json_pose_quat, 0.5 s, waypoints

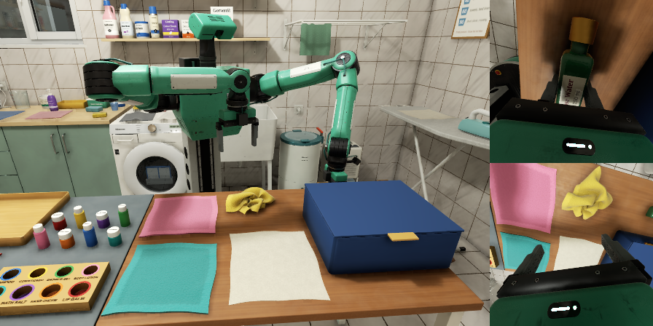R 497 -66 1075, 0 0 -100, 0 100 0, 110. L 558 325 813, 0 1 -100, 95 -33 -1, 44. Base. Camera 1316 -447 1391, -83 41 -39, 45 90 0
{"right": {"position": [0.497, -0.066, 1.075], "rotation": [0.001, 0.000, -1.000, 0.001], "gripper": 0.110}, "left": {"position": [0.558, 0.325, 0.813], "rotation": [0.004, -0.815, -0.580, 0.000], "gripper": 0.044}, "base": [0.000, 0.000, 0.000]}

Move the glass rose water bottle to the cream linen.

{"right": {"position": [0.504, -0.077, 1.072], "rotation": [0.002, -0.054, -0.999, 0.001], "gripper": 0.073}, "left": {"position": [0.559, 0.326, 0.834], "rotation": [0.004, -0.814, -0.580, 0.001], "gripper": 0.039}}
